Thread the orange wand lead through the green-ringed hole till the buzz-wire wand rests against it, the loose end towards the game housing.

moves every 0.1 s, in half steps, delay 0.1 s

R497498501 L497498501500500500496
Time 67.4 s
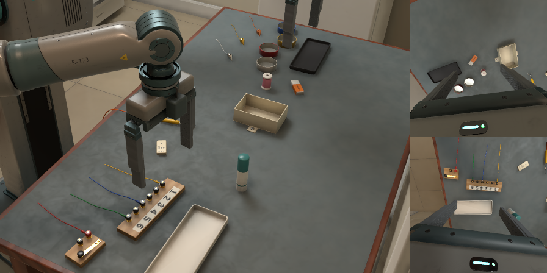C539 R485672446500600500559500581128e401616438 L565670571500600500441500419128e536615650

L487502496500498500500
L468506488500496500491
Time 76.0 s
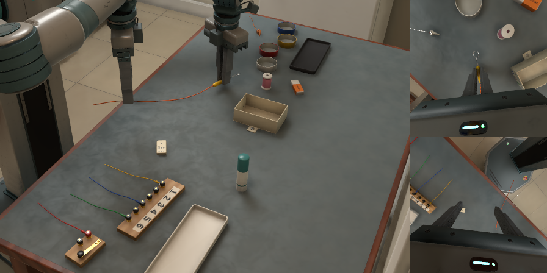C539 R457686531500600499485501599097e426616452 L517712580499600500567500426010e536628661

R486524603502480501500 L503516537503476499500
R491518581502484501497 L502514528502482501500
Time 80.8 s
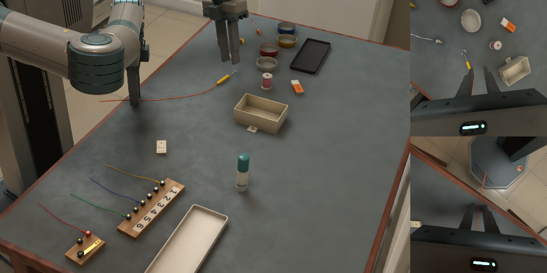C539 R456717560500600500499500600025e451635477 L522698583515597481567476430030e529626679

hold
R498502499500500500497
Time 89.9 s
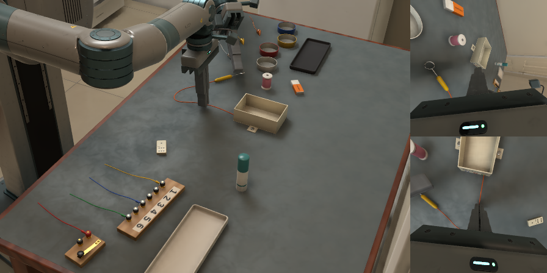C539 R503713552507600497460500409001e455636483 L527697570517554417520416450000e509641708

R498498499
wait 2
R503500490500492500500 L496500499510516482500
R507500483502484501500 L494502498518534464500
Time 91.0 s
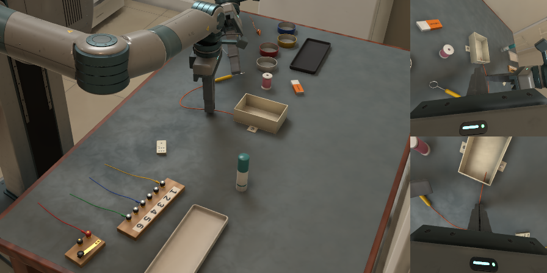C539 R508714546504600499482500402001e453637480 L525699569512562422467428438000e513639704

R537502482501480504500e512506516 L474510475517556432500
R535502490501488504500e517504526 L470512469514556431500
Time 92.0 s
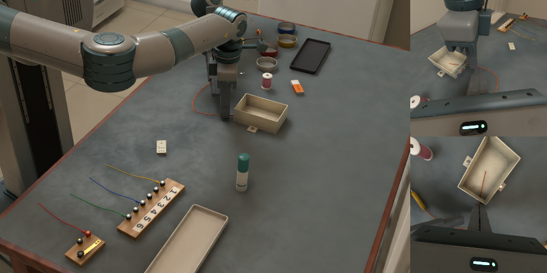C539 R517715543500600500498500400001e456638484 L509707551510558419401495484000e528644682

L474508475493510489500
hold
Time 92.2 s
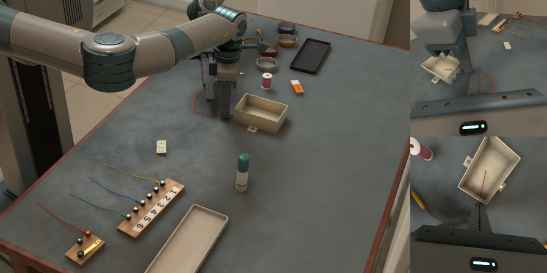C539 R517715543500600500498500400001e456638484 L507708549509556418401498488000e529646680

hold
hold
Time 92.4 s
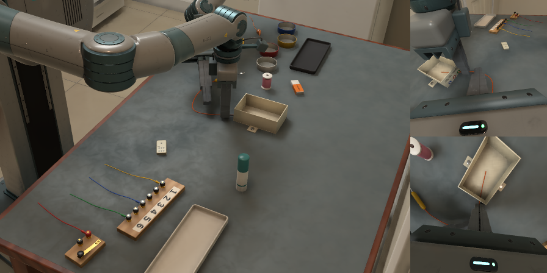C539 R517715543500600500498500400001e456638484 L506709547509555417401500490000e529648679

hold
hold
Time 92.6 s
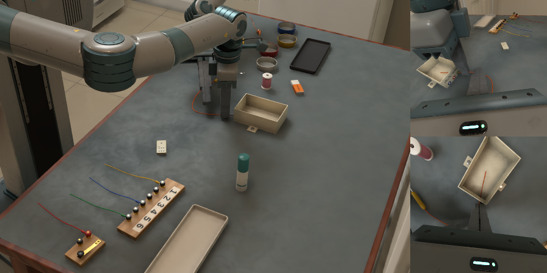C539 R517715543500600500498500400001e456638484 L505709547508554417401500490000e529648679

L485506493500498500500
L473514487500496500500
L472522483
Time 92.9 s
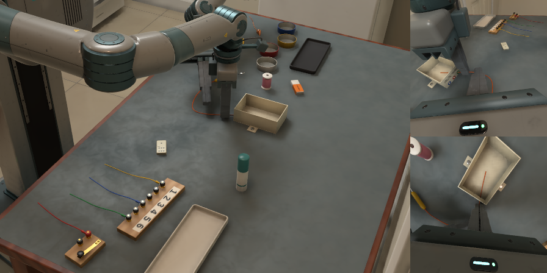C539 R517715543500600500498500400001e456638484 L505709547509554417401500490000e529648678

L481524486
L492522491
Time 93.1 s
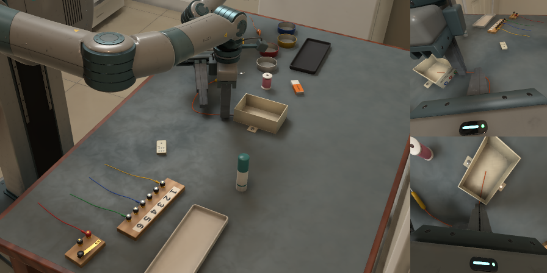C539 R517715543500600500498500400001e456638484 L502711545510554417401500489000e530652675

R498496499500500500513 L495516496
hold
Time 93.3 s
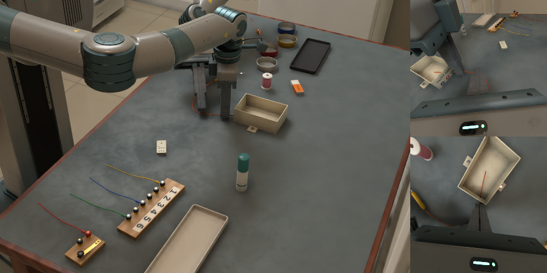C539 R517715543500600500498500400001e456638484 L502713545510554417401500488000e531653674

L498504499
hold
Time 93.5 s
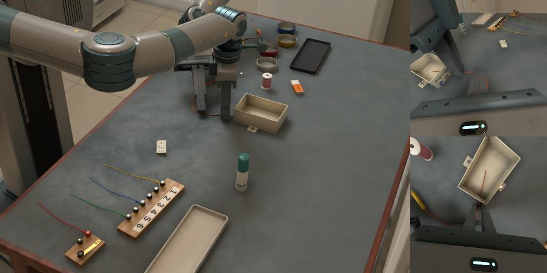C539 R518715543500600500498500400014e456638484 L502714544510554417401500488000e530654674

hold
R497488501501500498500
R497474501499502496503
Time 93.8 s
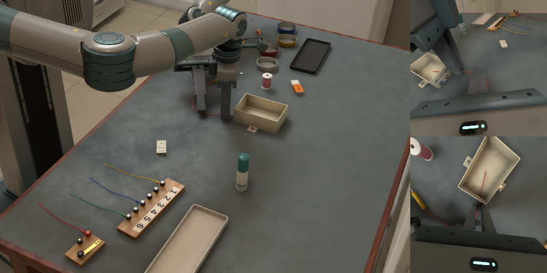C539 R517715543500600500498500400014e456638484 L502714544510554416401500488000e530654674

R500456500499504489500
R505442497500506481503
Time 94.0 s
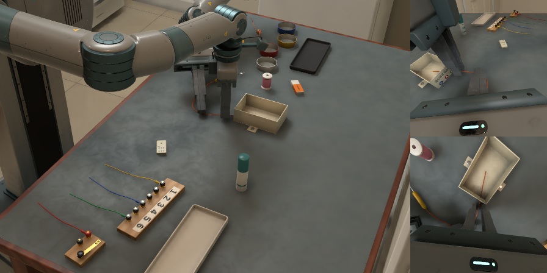C539 R517714543501600500498500400017e456638484 L502714544510554416401500488000e530654674

R520442492498508472500
R535448488499510464506
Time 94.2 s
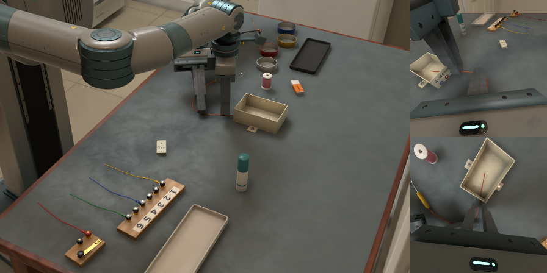C539 R518710543505600500496500400020e455635483 L502714544510554416401500488000e530654674

R558462489497512463500e490476486
R572478491498510466500e501490503
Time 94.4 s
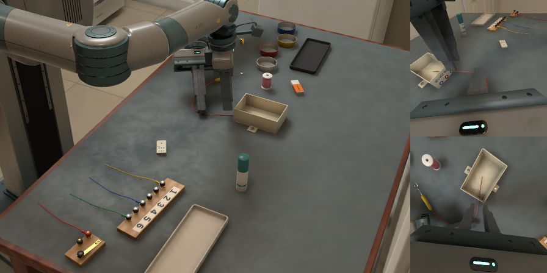C539 R521705542516599499493500400026e453632480 L502714544510554416401500488000e530654674

R577488495498508472500e510498516
R572494498498506479504
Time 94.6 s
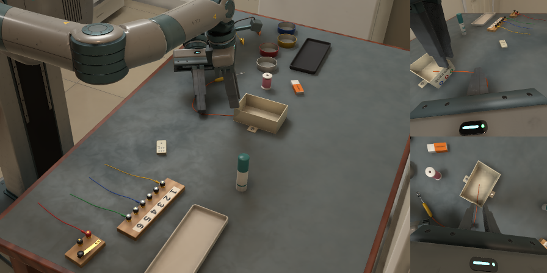C539 R525704542523597498491500400026e453631480 L502714544510554416401500488000e530654674

R559496500499504485500
R544496499499504489500
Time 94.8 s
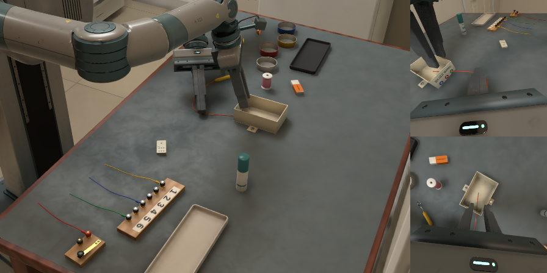C539 R533703541530595497488500401030e455631482 L502714544510554416401500488000e530654674

hold
R513498500
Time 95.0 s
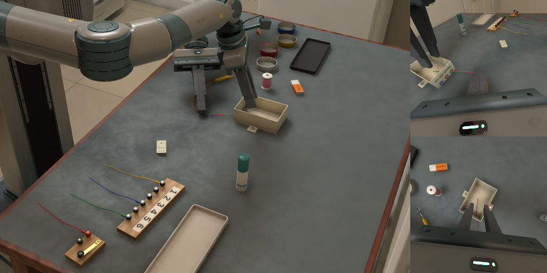C539 R536703541532595496488500401030e455631483 L502714544510554416401500488000e530654674

R503498499499500497500
hold
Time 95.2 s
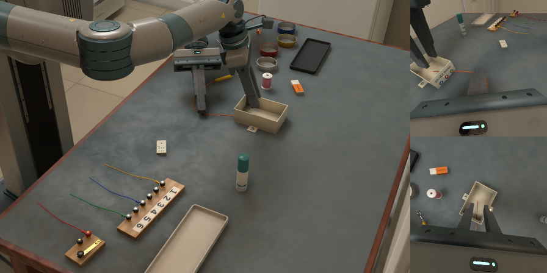C539 R537703541533594496487500401030e455632484 L502714544510554416401500488000e530654674

R498498499
hold
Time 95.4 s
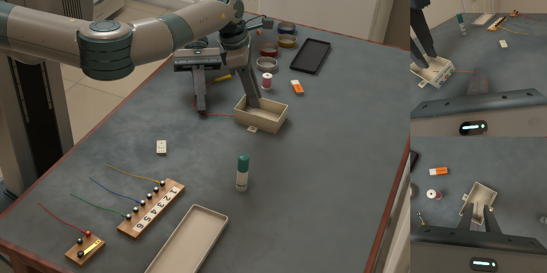C539 R538703541534594496487500401030e455632484 L502714544510554416401500488000e530654674

R500498500501502503497
R504504499503508511500
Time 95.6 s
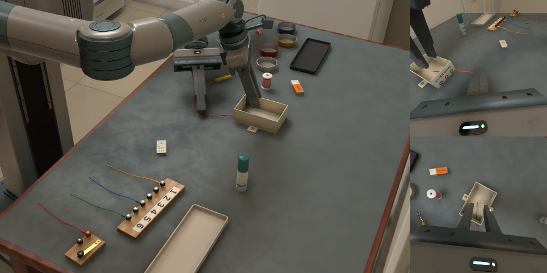C539 R538703541534594496487500401030e456632484 L502714544510554416401500488000e530654674

R508512502504514520497
R508526502504514520497
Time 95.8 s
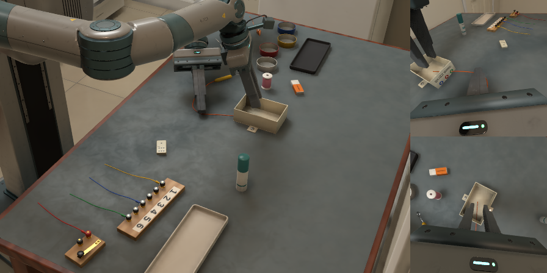C539 R538703541532595496486500401027e456632485 L502714544510554416401500488000e530654674

R505538504503510516497
R502544501501506509497
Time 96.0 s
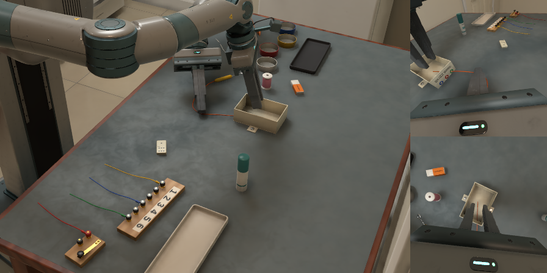C539 R539705542526596496482500402024e458633488 L502714544510554416401500488000e530654674

R500544500501504503497
R498540499500502500497
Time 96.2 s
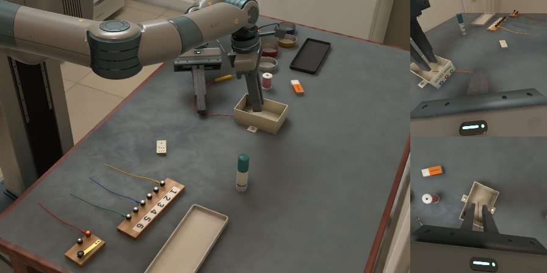C539 R539708542522597496480500402021e459635490 L502714544510554416401500488000e530654674

R498534499500500500496
R498526499
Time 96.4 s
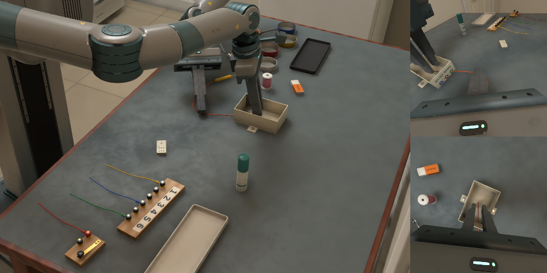C539 R539712542522597496479500402018e459638490 L502714544510554416401500488000e530654674

R498520499
hold
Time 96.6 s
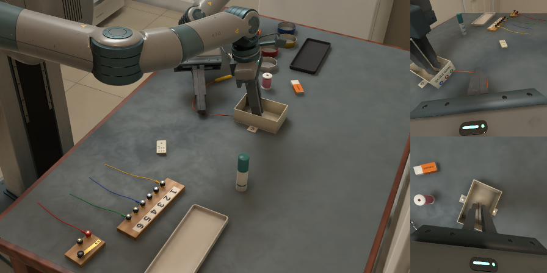C539 R539714542522597496479500402016e459639491 L502714544510554416401500488000e530654674

hold
R497502501500500500497
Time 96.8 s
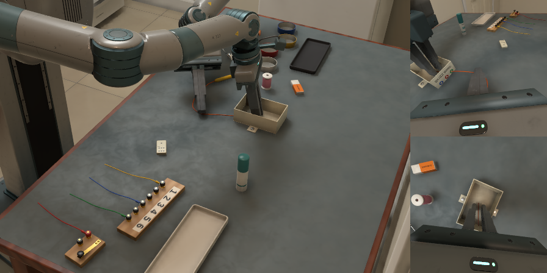C539 R539715542522598496480500402016e459640491 L502714544510554416401500488000e530654674

hold
R497502501500500500497
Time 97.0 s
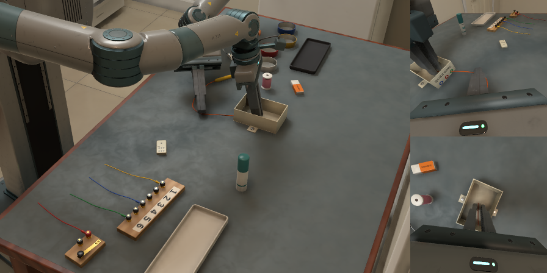C539 R539715542522598495480500402013e459640491 L502714544510554416401500488000e530654674

hold
R497502501501500498497
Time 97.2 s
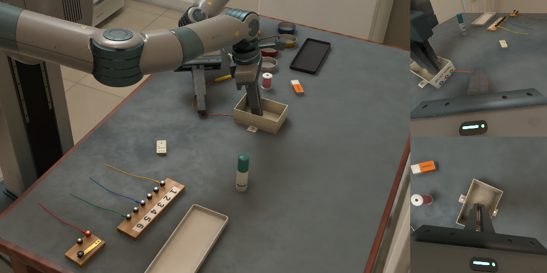C539 R539715542522598495480500402010e459640491 L502714544510554416401500488000e530654674

hold
R498502499500500500497
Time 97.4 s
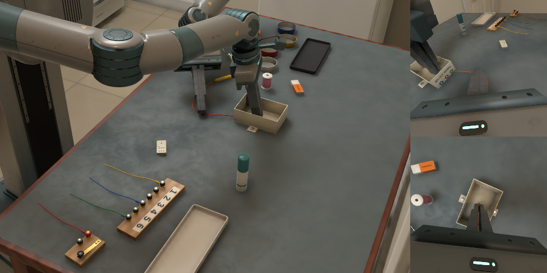C539 R539715542522597495480500402004e459640491 L502714544510554416401500488000e530654674

hold
hold
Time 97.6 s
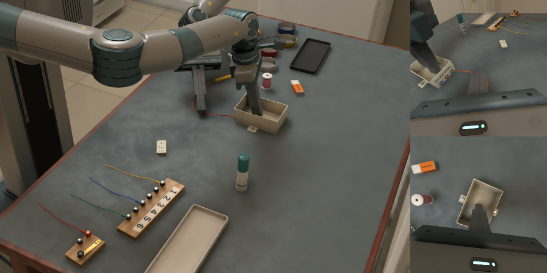C539 R539715542522597495480500402000e459640491 L502714544510554416401500488000e530654674

R498502499
hold
